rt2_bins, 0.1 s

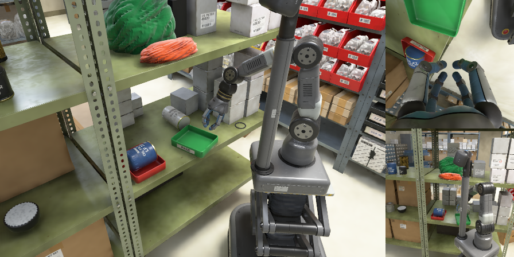R 75 360 188, -17 38 -91, -89 -45 -2, 20, tips 0 -17 123, 16 0 123, 0 17 123, -16 0 123. Camera -916 351 861, 82 6 -57, 8 -100 0

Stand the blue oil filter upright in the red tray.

0 124 145 122 130 130 125 214 128 128 128 128 128 128 128 128 128 128 128 128
